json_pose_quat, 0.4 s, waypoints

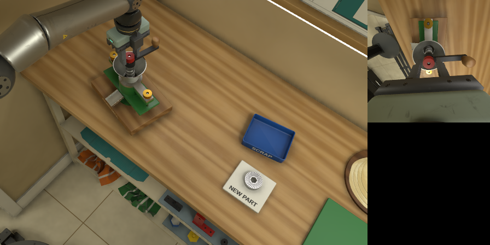R 716 -2 228, 0 0 -100, 99 -17 0, 38. Base. Camera 228 -472 1052, 44 23 -87, 60 -79 10
{"arm": {"position": [0.716, -0.002, 0.228], "rotation": [0.001, -0.764, -0.645, -0.001], "gripper": 0.038}, "base": [0.000, 0.000, 0.000]}

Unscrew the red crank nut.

{"arm": {"rotation": [0.000, -0.971, -0.240, -0.001]}}
